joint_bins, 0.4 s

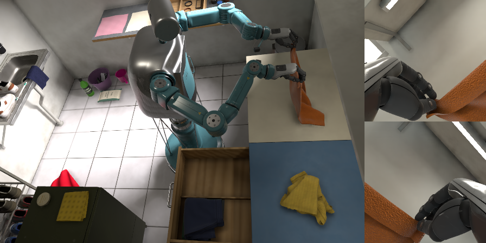R joints 85 40 -69 102 22 -69 64, 668 -184 1121, 55 -2 -83, 83 -1 55, 0, tips 12 45 122, 22 54 125, 4 55 124. L joints 90 17 -75 90 17 -76 71, 671 38 1119, 55 0 -83, -83 1 -55, 0, tips 16 -42 123, 24 -55 125, 5 -54 125. Torso joints 301. Base. Camera 462 -1066 2121, -24 56 -79, 97 8 -24

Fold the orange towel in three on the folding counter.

135 120 130 124 122 125 128 0 128 128 128 128 128 128 128 128 128 138 135 128 130 130 133 128 0 128 128 128 128 128 128 128 128 128 126 128 128 128
